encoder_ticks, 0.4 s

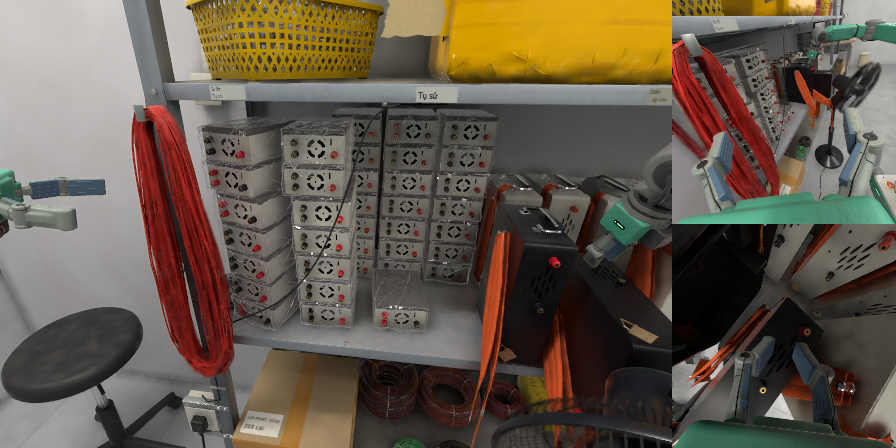R joints 129 80 57 100 79 75 17, 521 -609 212, 41 -19 -89, 1 -98 21, 26. L joints 141 28 14 90 56 -65 62, 576 182 370, 13 -98 -17, -99 -14 5, 116. Torso joints 230. Base. Camera 133 -23 517, 88 -21 -42, -23 -97 0
3520,2955,2699,3182,2945,2906,2242,26,3652,2370,2211,3075,2690,1304,2756,116,230,0,0,2048

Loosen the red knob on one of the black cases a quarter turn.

3516,2947,2697,3169,2947,2895,2239,26,3652,2370,2211,3075,2689,1303,2756,116,230,0,0,2048
